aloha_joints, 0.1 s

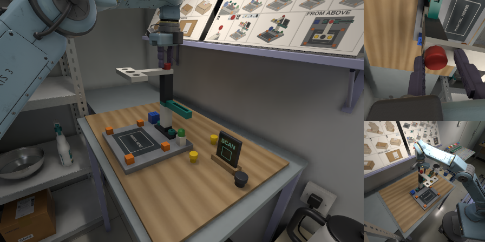R joints 11 41 -14 44 -30 118 45, 647 -171 297, 0 0 -100, -96 27 0, 39. Torso joints 466. Camera 43 -358 392, 87 19 -44, 24 -97 5
[0.187, 0.715, -0.250, 0.771, -0.531, 2.059, 0.794, 0.54, 0.466]

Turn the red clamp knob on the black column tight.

[0.183, 0.711, -0.254, 0.783, -0.524, 2.048, 0.817, 0.54, 0.466]
